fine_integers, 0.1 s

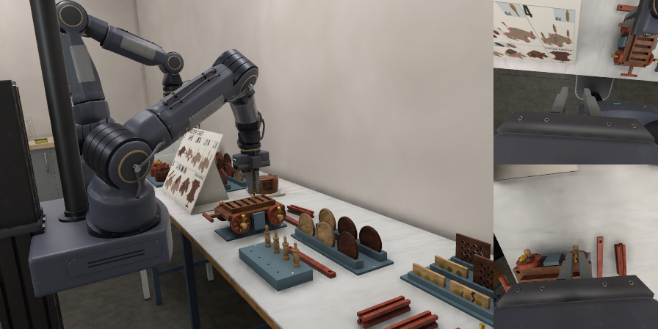R 500 102 97, 0 0 -100, 100 -1 0, 10. L 319 263 292, 0 0 -100, -1 -100 0, 30. Base. Camera -44 -1048 440, 41 89 -20, 90 -43 -8
50043,10205,9662,22325,22092,-58,1039,31931,26288,29248,31409,-110,0,3033,0,0,0

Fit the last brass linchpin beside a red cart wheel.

50093,10190,8867,22320,22090,-24,0,31931,26289,29247,31407,-109,-1,3033,-19,4,2
